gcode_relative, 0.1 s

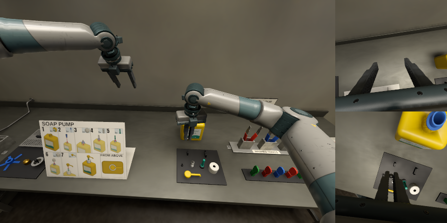R 567 -82 170, 0 0 -100, 16 -99 0, 11. L 733 244 377, 42 0 -91, -1 -100 0, 75. Base. Camera 143 4 681, 78 3 -63, 4 -100 0

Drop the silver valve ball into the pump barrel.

T1 G91 G1 X17.5 Y-5.3 Z14.0 A0.0 B0.0 C0.0 S8.8
